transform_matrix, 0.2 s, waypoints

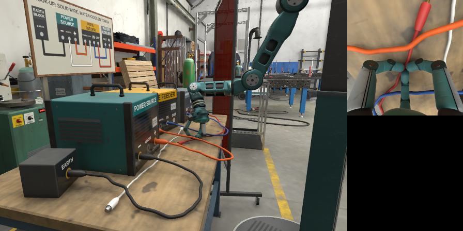R 388 229 1, 11 9 -99, 94 -34 7, 7, tips 0 -12 136, 10 6 137, -10 6 134. Base. Camera -214 1048 344, 66 -72 -22, -74 -67 -1
matrix: 0.334 0.936 0.106 0.388 0.934 -0.344 0.094 0.229 0.124 0.068 -0.990 0.001; gripper: 0.007; thumb: 0.000 -0.012 0.136; index: 0.010 0.006 0.137; middle: -0.010 0.006 0.134
base: 0.000 0.000 0.000

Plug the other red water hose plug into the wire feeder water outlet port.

matrix: 0.578 0.806 0.127 0.376 0.807 -0.587 0.060 0.207 0.123 0.068 -0.990 0.004; gripper: 0.000; thumb: 0.000 -0.004 0.131; index: -0.001 -0.001 0.128; middle: -0.003 0.001 0.129
